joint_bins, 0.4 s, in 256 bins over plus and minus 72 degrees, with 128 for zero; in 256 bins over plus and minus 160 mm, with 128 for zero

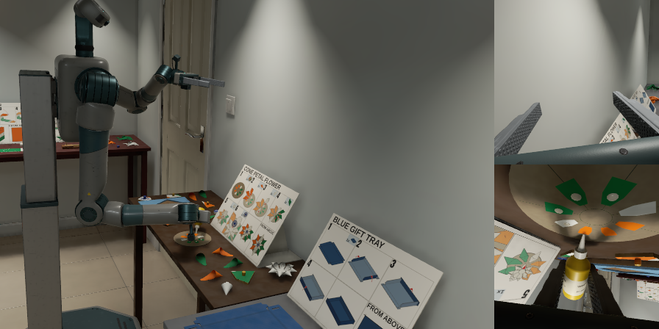R joints -7 -9 21 105 -122 86 97, 481 -107 51, 45 78 -42, -87 50 0, 37. L joints 59 47 -45 139 41 -47 -136, 585 60 593, 66 -75 -7, -75 -66 3, 128. Torso joints 833. Camera -122 -1799 758, 42 87 -25, 91 -41 7

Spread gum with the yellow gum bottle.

122 130 124 134 130 126 131 56 128 128 128 128 128 128 128 255 128
